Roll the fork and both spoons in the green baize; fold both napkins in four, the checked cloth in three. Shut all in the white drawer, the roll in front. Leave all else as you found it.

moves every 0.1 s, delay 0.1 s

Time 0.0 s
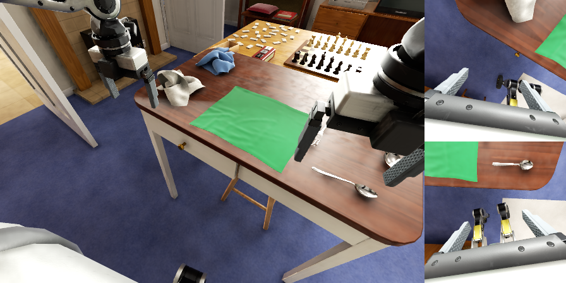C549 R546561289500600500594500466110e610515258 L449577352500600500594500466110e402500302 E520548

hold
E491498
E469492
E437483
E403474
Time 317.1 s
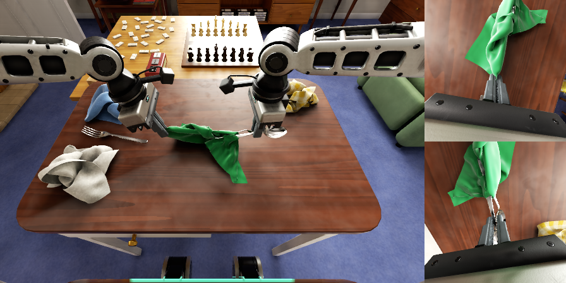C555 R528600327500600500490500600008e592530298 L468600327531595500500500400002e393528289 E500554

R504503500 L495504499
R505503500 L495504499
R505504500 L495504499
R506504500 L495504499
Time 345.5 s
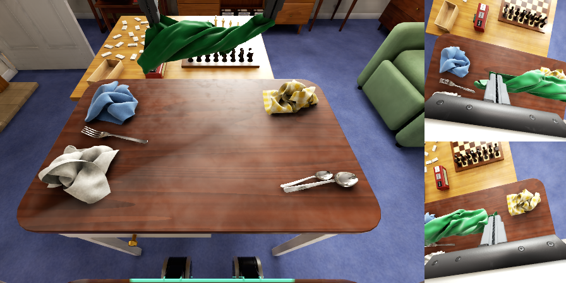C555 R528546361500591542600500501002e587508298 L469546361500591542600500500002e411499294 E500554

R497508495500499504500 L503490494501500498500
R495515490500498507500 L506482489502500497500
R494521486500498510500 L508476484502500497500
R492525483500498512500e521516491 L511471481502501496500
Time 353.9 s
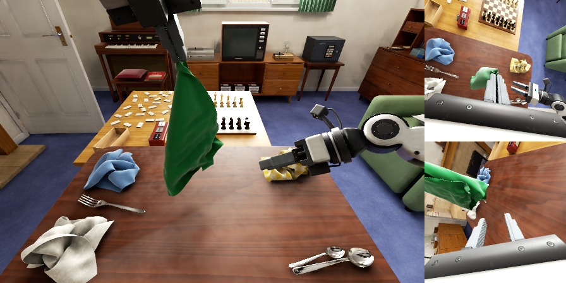C537 R529579330418554519554561559040e620546265 L486522335517585549598483496002e411492282 E500537

hold
hold
hold
hold
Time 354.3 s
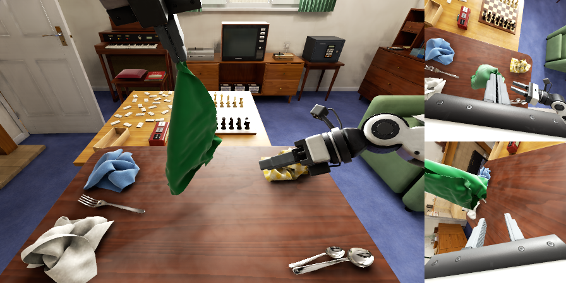C537 R529579330418554519554561559040e620546265 L486522335517585549598483496002e411492282 E500537

hold
hold
hold
hold
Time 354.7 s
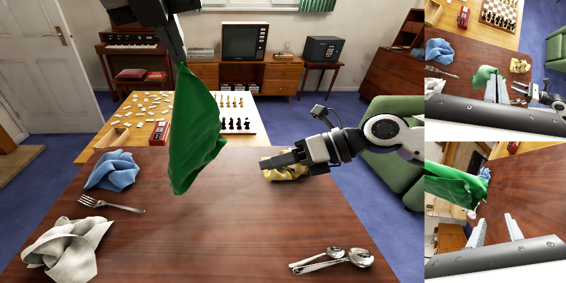C537 R529579330418554519554561559040e620546265 L486522335517585549598483496002e411492282 E500537

hold
hold
hold
hold
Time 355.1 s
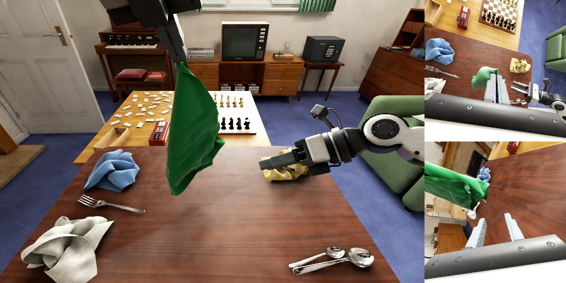C537 R529579330418554519554561559040e620546265 L486522335517585549598483496002e411492282 E500537

hold
hold
hold
hold
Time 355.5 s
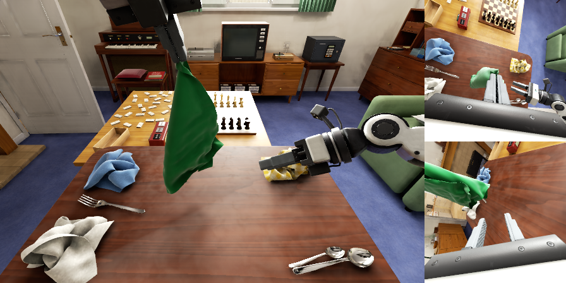C537 R529579330418554519554561559040e620546265 L486522335517585549598483496002e411492282 E500537

hold
hold
hold
hold
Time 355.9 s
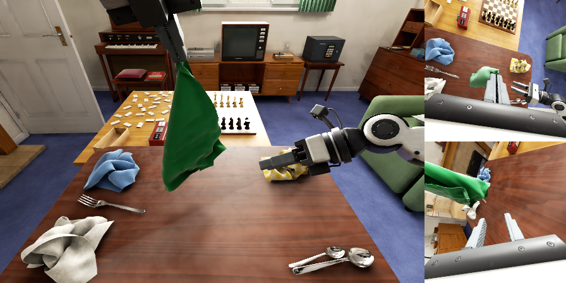C537 R529579330418554519554561559040e620546265 L486522335517585549598483496002e411492282 E500537

hold
hold
hold
hold
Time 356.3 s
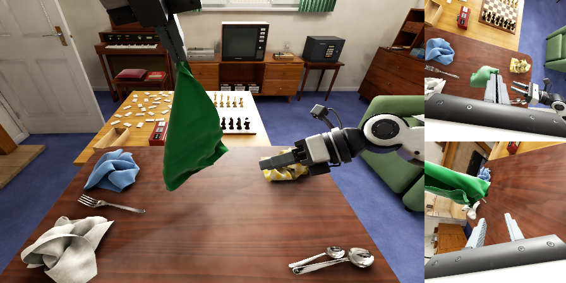C537 R529579330418554519554561559040e620546265 L486522335517585549598483496002e411492282 E500537

hold
hold
hold
hold
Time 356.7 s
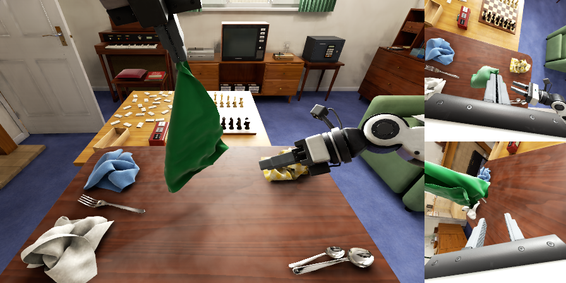C537 R529579330418554519554561559040e620546265 L486522335517585549598483496002e411492282 E500537

hold
hold
hold
hold
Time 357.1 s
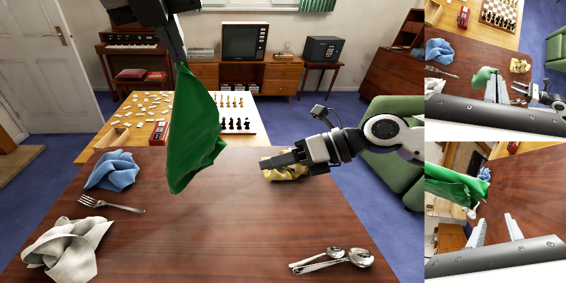C537 R529579330418554519554561559040e620546265 L486522335517585549598483496002e411492282 E500537

hold
hold
hold
hold
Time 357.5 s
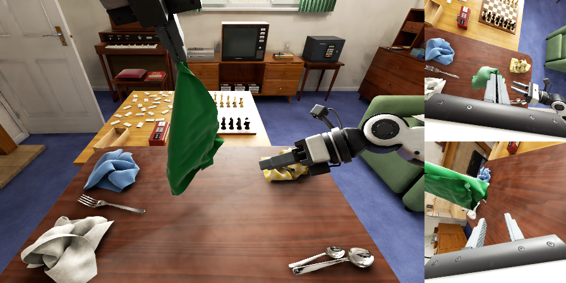C537 R529579330418554519554561559040e620546265 L486522335517585549598483496002e411492282 E500537

hold
hold
hold
hold
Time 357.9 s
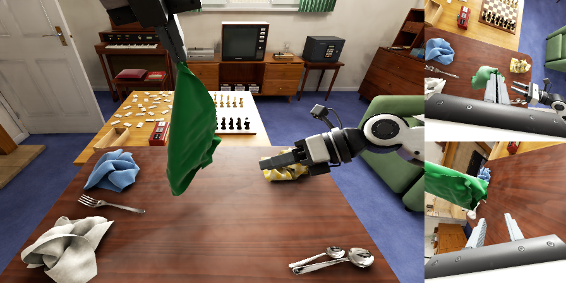C537 R529579330418554519554561559040e620546265 L486522335517585549598483496002e411492282 E500537

hold
hold
hold
hold
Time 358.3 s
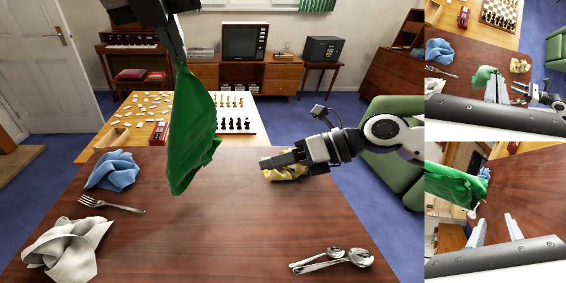C537 R529579330418554519554561559040e620546265 L486522335517585549598483496002e411492282 E500537

hold
hold
hold
hold
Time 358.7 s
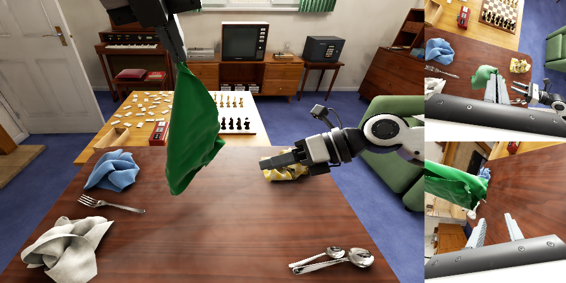C537 R529579330418554519554561559040e620546265 L486522335517585549598483496002e411492282 E500537

hold
hold
hold
hold
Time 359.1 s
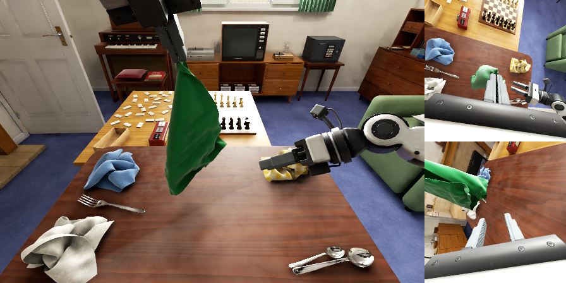C537 R529579330418554519554561559040e620546265 L486522335517585549598483496002e411492282 E500537

hold
hold
hold
hold
